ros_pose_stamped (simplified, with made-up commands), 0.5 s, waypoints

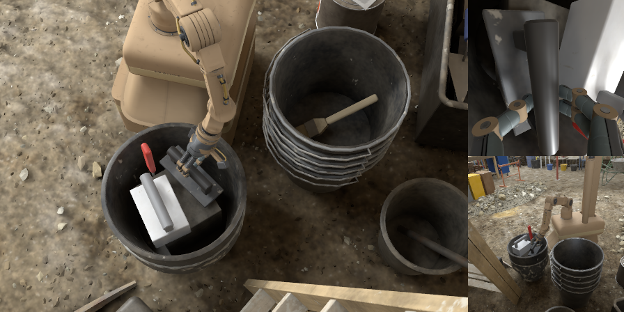R 395 124 352, 41 -29 -86, 72 -47 50, 21, tips 0 -18 121, 10 17 122, -10 18 122. Camera 905 371 1817, -36 -9 -93, -23 97 -1
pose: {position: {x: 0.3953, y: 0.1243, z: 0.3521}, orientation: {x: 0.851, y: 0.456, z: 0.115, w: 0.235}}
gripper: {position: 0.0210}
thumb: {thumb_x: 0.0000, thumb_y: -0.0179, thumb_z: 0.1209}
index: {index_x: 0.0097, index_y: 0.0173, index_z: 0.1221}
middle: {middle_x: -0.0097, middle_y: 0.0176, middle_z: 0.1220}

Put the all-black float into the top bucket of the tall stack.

pose: {position: {x: 0.3819, y: 0.1740, z: 0.4925}, orientation: {x: 0.881, y: 0.402, z: 0.107, w: 0.227}}
gripper: {position: 0.0062}
thumb: {thumb_x: 0.0000, thumb_y: 0.0088, thumb_z: 0.1065}
index: {index_x: 0.0097, index_y: -0.0045, index_z: 0.1131}
middle: {middle_x: -0.0097, middle_y: -0.0042, middle_z: 0.1131}
